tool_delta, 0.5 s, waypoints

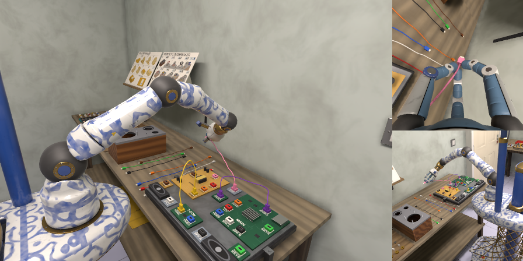R 74 404 1054, -25 59 77, 72 -41 55, 6, tips 0 -9 147, 15 9 147, -6 4 146. Base. Camera 588, 1 33 95, 100 -2 0

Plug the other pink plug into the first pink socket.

R499499499500500500496t500501499i496498501m501499499 B500500500
